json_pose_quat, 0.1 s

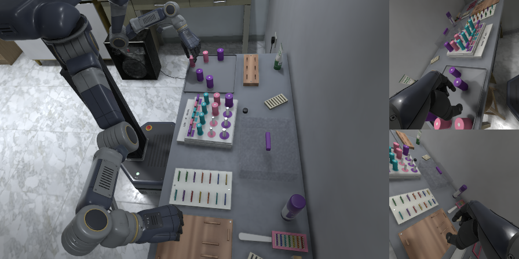R 372 -632 247, 0 0 -100, 92 40 0, 17, tips 15 24 124, 15 69 126, 6 44 74, -10 40 66, -21 39 60. L 325 196 103, 1 0 -100, -72 70 -1, 21, tips 15 -22 124, 15 -72 126, 7 -44 74, -10 -40 66, -21 -39 59. Base. Camera 529 -756 881, -15 55 -82, 99 9 -12
{"right": {"position": [0.372, -0.632, 0.247], "rotation": [0.002, -0.546, -0.838, 0.001], "gripper": 0.017, "thumb": [0.015, 0.024, 0.124], "index": [0.015, 0.069, 0.126], "middle": [0.006, 0.044, 0.074], "ring": [-0.010, 0.040, 0.066], "little": [-0.021, 0.039, 0.060]}, "left": {"position": [0.325, 0.196, 0.103], "rotation": [0.003, -0.390, 0.921, -0.003], "gripper": 0.021, "thumb": [0.015, -0.022, 0.124], "index": [0.015, -0.072, 0.126], "middle": [0.007, -0.044, 0.074], "ring": [-0.010, -0.040, 0.066], "little": [-0.021, -0.039, 0.059]}, "base": [0.000, 0.000, 0.000]}

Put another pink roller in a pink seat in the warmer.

{"right": {"middle": [0.006, 0.044, 0.073]}, "left": {"position": [0.316, 0.239, 0.094], "rotation": [0.001, -0.386, 0.923, 0.001], "index": [0.015, -0.071, 0.126], "middle": [0.006, -0.044, 0.074], "little": [-0.021, -0.040, 0.059]}}
